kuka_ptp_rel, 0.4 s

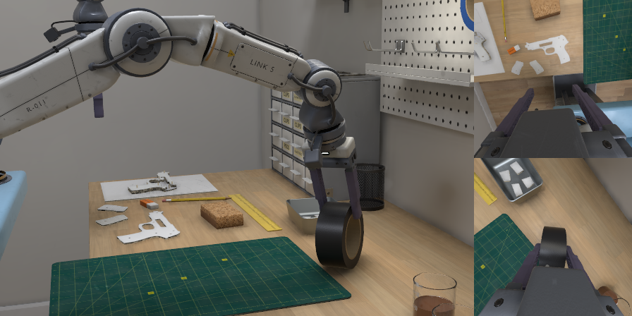R joints -7 56 55 13 52 -47, 918 -62 102, 27 21 -94, 73 -68 6, 48. L joints 16 -13 123 0 70 -16, 518 254 266, 0 0 -100, 0 -100 0, 80. Torso joints 598. Camera 504 -1028 409, 23 95 -20, 97 -23 -2

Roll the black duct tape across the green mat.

R: PTP_REL {A1 -2.76, A2 -3.48, A3 7.62, A4 -9.17, A5 -8.09, A6 30.35}
R: GRIP(45.0)
